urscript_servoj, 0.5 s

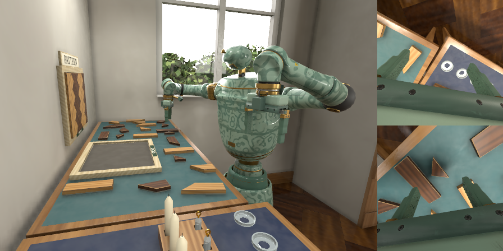R joints 92 79 -71 129 -128 120 -131, 401 -344 110, 1 0 -100, 64 77 1, 81. L joints 121 73 -86 94 152 -142 78, 482 456 214, -1 0 -100, 0 100 0, 110. Torso joints 211. Base. Camera 1005 855 378, -52 -82 -23, -85 53 3
servoj([1.6067, 1.3839, -1.2310, 2.2530, -2.2287, 2.0861, -2.2928]) # right
rq_move(67) # right
servoj([2.1056, 1.2686, -1.5019, 1.6357, 2.6524, -2.4789, 1.3608]) # left
rq_move(0) # left
set_torso([0.211])
set_base([0.000, 0.000, 0.0000])

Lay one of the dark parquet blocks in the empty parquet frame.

servoj([1.5174, 1.3974, -1.3043, 2.2631, -2.2464, 1.9246, -2.6483]) # right
rq_move(142) # right
servoj([2.1039, 1.2703, -1.5014, 1.6377, 2.6509, -2.4772, 1.3595]) # left
